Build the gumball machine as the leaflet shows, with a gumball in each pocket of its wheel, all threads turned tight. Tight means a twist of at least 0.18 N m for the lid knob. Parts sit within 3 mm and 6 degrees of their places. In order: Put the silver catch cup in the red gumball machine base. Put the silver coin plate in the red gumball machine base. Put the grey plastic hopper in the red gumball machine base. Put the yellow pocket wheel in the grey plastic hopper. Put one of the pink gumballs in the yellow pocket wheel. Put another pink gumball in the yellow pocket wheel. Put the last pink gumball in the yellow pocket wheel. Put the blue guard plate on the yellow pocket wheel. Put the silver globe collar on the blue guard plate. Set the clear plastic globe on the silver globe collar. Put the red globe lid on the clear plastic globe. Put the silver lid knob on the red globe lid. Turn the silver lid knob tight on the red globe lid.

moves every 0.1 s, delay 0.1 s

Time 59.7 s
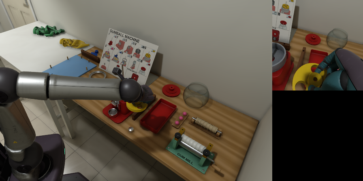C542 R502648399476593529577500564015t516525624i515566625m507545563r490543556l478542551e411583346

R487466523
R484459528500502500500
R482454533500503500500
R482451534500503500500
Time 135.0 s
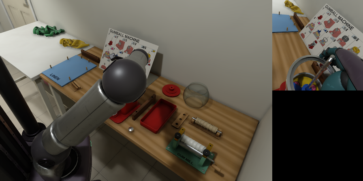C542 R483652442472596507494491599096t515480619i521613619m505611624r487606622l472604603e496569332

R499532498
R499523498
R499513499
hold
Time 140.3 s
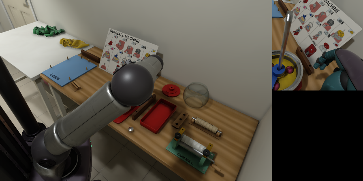C542 R507656442480598507504494600054t515511624i524577625m507583625r490540566l479539560e498571333

R561507496498513494500t500510500i500495500m500490500
R561507496498514494500t500503500m500495500
R561508495498514494500t500503500m500497500
R560508495497513495500
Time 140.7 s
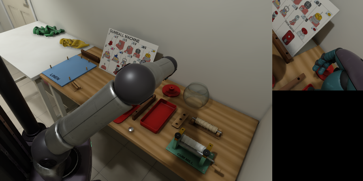C542 R532659440488599506522496597034t515521625i524569625m506571625r490540566l479539560e500573337

R560508495497513495500t500507498i499497499m500497499r500500498l500501498
R560509496497513495500t500502500i500499500m500499500r500500499l500500499
R560509496497514495500t500505499i500498500m500497500r500500499l500500499
R560510496497514495500t500500501i500501500m500500501r500500501l500500501
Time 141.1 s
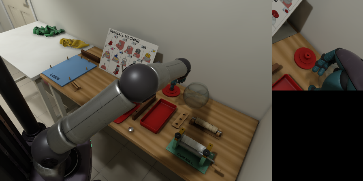C542 R554662439494600504537498593028t515525624i524568625m506568625r490540565l478539559e503578344

R556510497497512496500t500499500i500502500m500501500
R550509497497510496500m500502500
R540508497498507497500t500498500
R531507497
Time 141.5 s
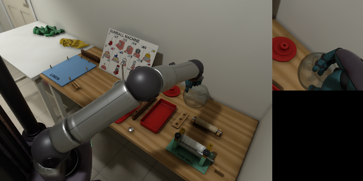C542 R574666438499600501550500587029t515525624i524569625m506569625r490540566l478539560e507587351

R520505497
hold
hold
hold
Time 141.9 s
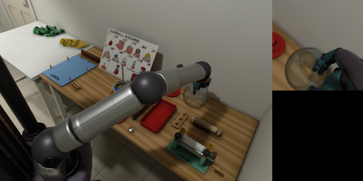C542 R581668438500600500552500586030t515524624i524569625m506569625r490540566l478539560e509591353

hold
R499508499
R499516499
R498521499
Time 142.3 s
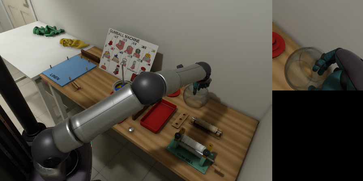C542 R581671438500600500552500586030t515524624i524569625m506569625r490540566l478539560e509592353

R499520498
R498517498
R499514498
R499508499
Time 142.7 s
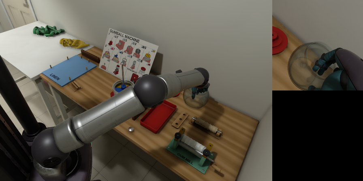C542 R581677438500600500552500586030t515524624i524569625m506569625r490540566l478539560e510594353

hold
hold
Rt500504500i500496500m500495500
hold
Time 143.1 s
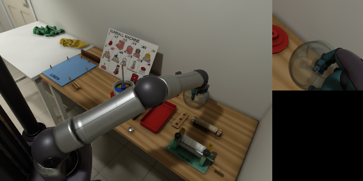C542 R581678438500600500552500586030t515524624i524569625m506569625r490540566l478539560e510595353

Rt500504500m500495500
Rt500504500i500496500m500495500
Rm500495500
Rt500503500i500496500m500495500
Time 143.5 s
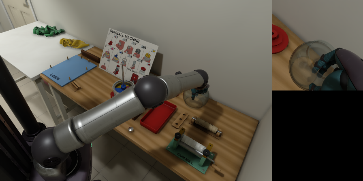C542 R581678438500600500552500586019t515530624i524564625m506562625r490540566l478539560e510595353

Rt500503500i500496500m500495500
Rt500504500i500496500m500495500
Rt500504500i500496500m500495500
Rt500504500i500496500m500495500
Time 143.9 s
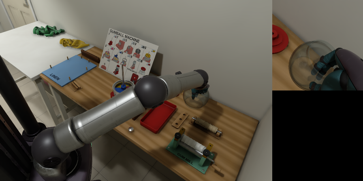C542 R581678438500600500552500586009t515534624i524559625m507556626r490540566l478539560e510595353

Rt500504500i500496500m500500499
Rt500504500i500496500
Rt500499500i500496500m500501500
Rt500501500i500499500
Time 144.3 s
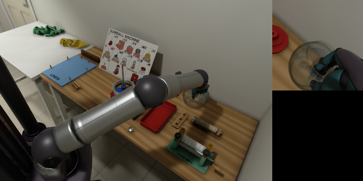C542 R581678438500600500552500586004t515537625i524556626m507556625r490540566l478539560e510595353

Rt500507498i499497499m499496499r500500499l501500499
Rt501515495i498495498m499494497r500500497l501500497
Rt502518493i498493497m499492496
Rt502516494r500500497
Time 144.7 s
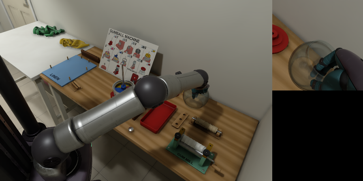C542 R581678438500600500552500586001t515539624i523555625m506554625r490540564l479539558e510595353

R499498499i499492496m500492496r500500497l501501498
R499492499i499492497l501501498
R499485499r500500497l501501498
R500480499r500500497l500500498
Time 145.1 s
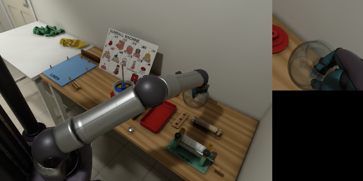C542 R580678438500600500552500586000t515539624i524554625m507554625r490540561l479540555e510595353

R500481499
R500486499r500501497l500500498
R499492499
hold
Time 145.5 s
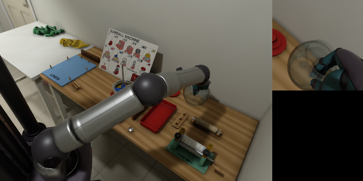C542 R581672438500600500552500586000t515539624i524554625m507554625r490541558l479540553e509592353

Rr499501499l500501499
hold
R498497498
R490488497r500501499l500501499
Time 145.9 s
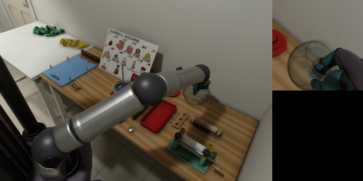C542 R580672438500600500552500586000t515539624i524554625m507554625r490542557l478541552e509592353

R481477496
R469464495
R461456495e476458486
R456451494e471456485
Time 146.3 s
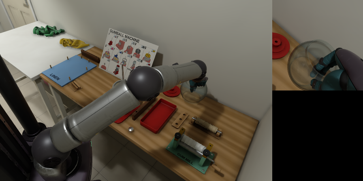C542 R572662437500600500552500586000t515539624i524554625m507554625r490543556l478542551e503580349

R454449494e467457485
R453449493e464459486
R453448494e462461486
R453449493
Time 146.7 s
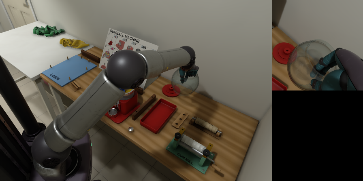C542 R558647435501600500552500586000t515539624i524554625m507554625r490543556l478542551e494569345

R453448494500498500500
R453449493500492500500
R454448493500486500500
R454449493500481500500
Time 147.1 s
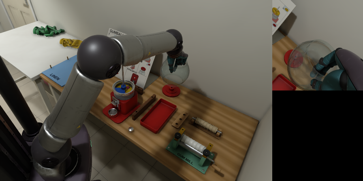C542 R541629433501600500547500588000t515539624i524554625m507554625r490543556l478542551e480557340

R454448493501479500500
R453448494501478500500
R452449493501477500500
R450452494501477500500
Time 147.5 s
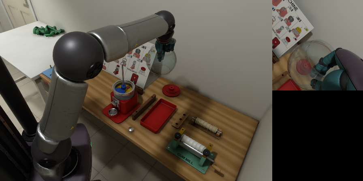C542 R523609431501600501521499598000t515539624i524554625m507554625r490543556l478542551e469550331

R449455494501476500500
R447461494501476500500
R446469495501476500500
R447480495501477500500
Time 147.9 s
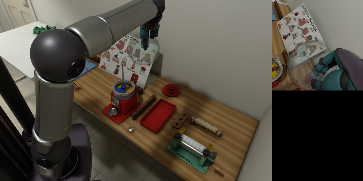C542 R507597429502600501496499600000t515539624i524554625m507554625r490543556l478542551e463548328

R451491496501479500500
R459500497501484501500
R468504498501491501500e490498496
R481504498500496501500e494499497
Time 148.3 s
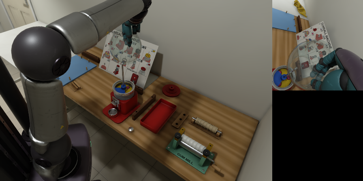C542 R491594429501600502473498596000t515539624i524554625m507554625r490543556l478542551e457546326

Rt503515495m499491496
hold
R499499499
hold
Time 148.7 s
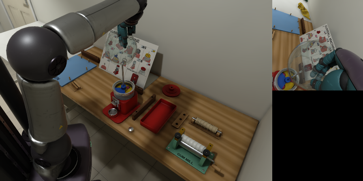C542 R488595428501600502471499596000t516539624i524554625m507554625r490543556l478542551e455546325

R499500499501500500500
R499510499501500499500
R499521499500500497500
R498534499
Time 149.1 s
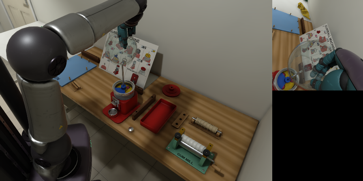C542 R488597429502600502471498596000t516539624i524554625m507554625r490543556l478542551e455546325

R499541499
R499546498
R500547498501500500500
R499548498
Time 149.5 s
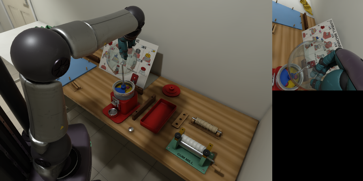C542 R488614429503600501471500596000t516539624i524554625m507554625r490543556l478542551e458547325

R499547498
R498543499
R499537499
R499529499
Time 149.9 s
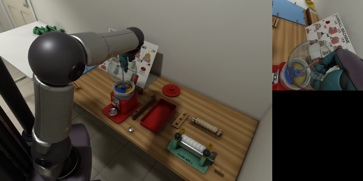C542 R488629429503600502471499596000t516539624i524554625m507554625r490543556l478542551e463548325

R499521499
R499511498
R499504499
hold
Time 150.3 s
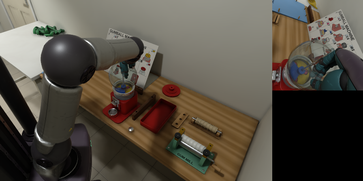C542 R488636429503600502471499596000t516539624i524554625m507554625r490543556l478542551e468550326

R499499499
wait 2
R499501498
R499503498m498491494
R499504499
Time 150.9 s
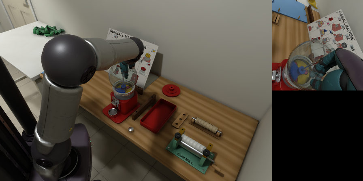C542 R488637429503600502471499596000t516539624i524554625m507554625r490543556l478542551e469550326

R499504499
R499503499500500499500
R499503499m500492496
R499503499
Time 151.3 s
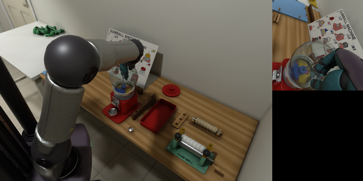C542 R488639429504600502471500596000t515539624i524554625m505554624r490543556l478542551e469550327

R499503499
R500502498
hold
hold
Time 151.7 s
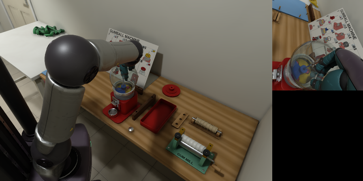C542 R488639429504600501471500596000t516539624i524554625m506554624r490543556l478542551e470551327

hold
R499498499
R499495499
R499492499
R499491499
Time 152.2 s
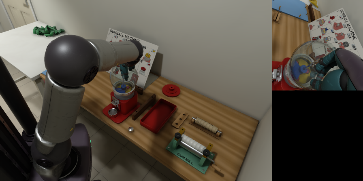C542 R488639429504600501471500596000t516539624i524554625m506554625r490543556l478542551e469551327

hold
hold
hold
hold
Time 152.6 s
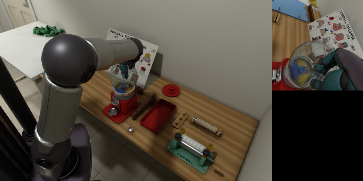C542 R488637429504600501471500596000t516539624i524554625m506554625r490543556l478542551e468550326

R499498499499500502500
R499498499497500503500
R499499499497500503500
hold
